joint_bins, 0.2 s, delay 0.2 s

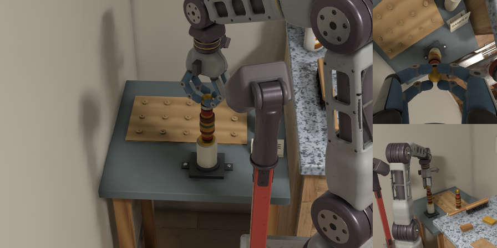R joints -46 5 111 0 64 165, 615 309 214, 0 0 -100, -48 -88 0, 6, tips 18 -11 130, 18 11 130, -18 12 130, -18 -12 131. Torso joints 299. Camera -563 249 1118, 77 7 -64, 8 -100 -2

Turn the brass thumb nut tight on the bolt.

128 128 128 128 128 128 47 128 122 128 128 133 128 128 133 128 128 123 128 128
